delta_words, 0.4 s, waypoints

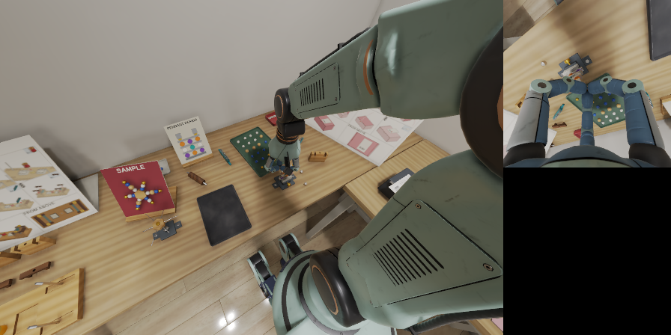R 97 477 330, 1 100 0, -86 0 51, 4, tips 0 -10 132, 8 5 132, -8 5 132. Base. Head -28 55. Camera 605, 0 82 57, 100 0 0

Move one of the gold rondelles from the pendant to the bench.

R left 39 down 44 near 23 tipaway 0 close 3t500507495i491495493m509495493
